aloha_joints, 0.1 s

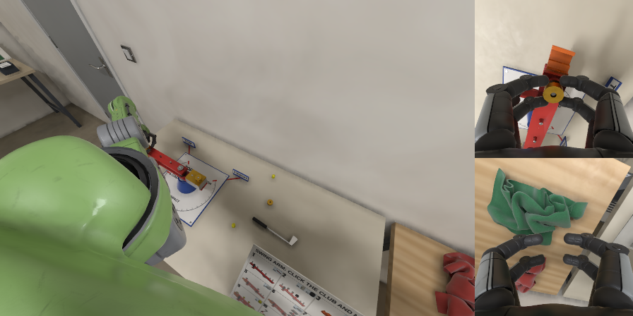R joints 72 -3 84 18 138 123 -43, 227 -643 196, 0 0 -100, -31 95 0, 28, tips 18 -22 130, 18 22 130, -18 22 130, -18 -22 130. L joints 62 57 22 1 29 -96 161, 365 733 163, 0 -1 -100, 97 24 0, 14, tips 19 15 131, 18 -15 131, -18 -15 130, -18 15 131. Torso joints 808. Base. Camera 97 39 847, 52 31 -79, 51 -86 0
[1.085, 0.990, 0.385, 0.019, 0.512, -1.673, 2.802, 0.11, 0.019, 0.015, 0.131, 0.018, -0.015, 0.131, -0.018, -0.015, 0.130, -0.018, 0.015, 0.131, 1.257, -0.056, 1.463, 0.321, 2.401, 2.145, -0.749, 0.22, 0.018, -0.022, 0.130, 0.018, 0.022, 0.130, -0.018, 0.022, 0.130, -0.018, -0.022, 0.130, 0.808, 0.000, 0.000, 0.000]

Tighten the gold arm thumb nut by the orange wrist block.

[1.085, 0.991, 0.384, 0.020, 0.512, -1.673, 2.797, 0.10, 0.019, 0.013, 0.131, 0.018, -0.012, 0.131, -0.018, -0.012, 0.130, -0.018, 0.013, 0.131, 1.257, -0.056, 1.463, 0.321, 2.401, 2.145, -0.749, 0.23, 0.018, -0.022, 0.130, 0.018, 0.023, 0.131, -0.018, 0.022, 0.131, -0.018, -0.022, 0.131, 0.808, 0.000, 0.000, 0.000]
